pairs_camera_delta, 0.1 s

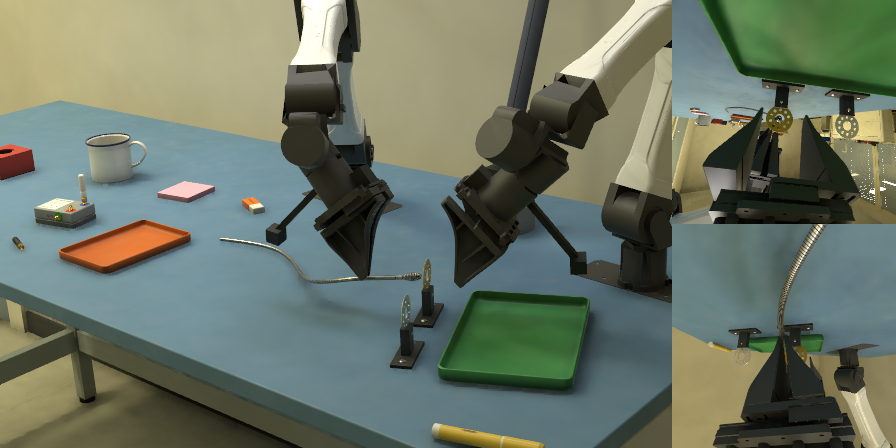R 34 64 1524, 57 82 -9, 40 -18 90, 4. L 173 64 1474, -66 62 42, -32 28 -91, 52. Camera 634, -6 -94 -34

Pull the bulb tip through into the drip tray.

R: position x=+7 y=+0 z=-1 rotation rx=+0.2 ry=-0.1 rz=+0.1 grip=-4 | L: position x=-3 y=+4 z=+2 rotation rx=+0.3 ry=+0.2 rz=-0.4 grip=-1
